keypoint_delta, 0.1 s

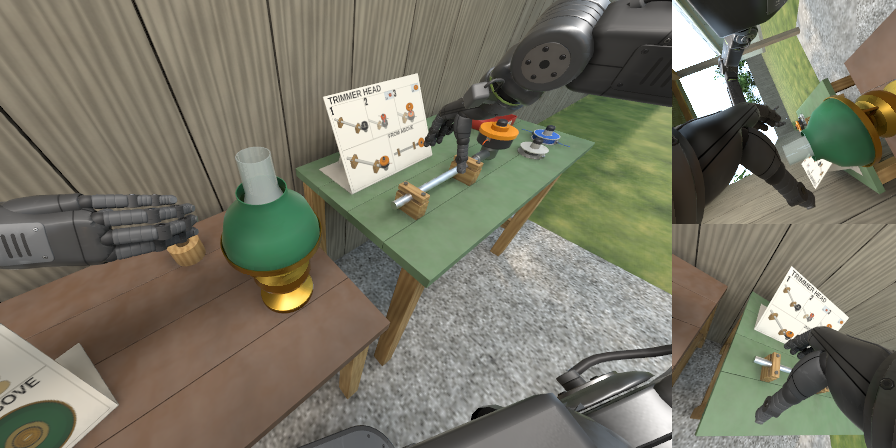R 197 225 411, 0 100 0, -28 0 96, 81, tips 13 -10 103, 18 89 104, 3 90 105, -11 90 102, -24 88 86. L -220 201 210, 20 42 88, -98 1 21, 81, tips 13 17 100, 18 -96 100, 4 -96 101, -11 -97 98, -24 -94 81. Base. Camera 1286, 0 70 71, 100 0 0

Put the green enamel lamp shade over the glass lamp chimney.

done
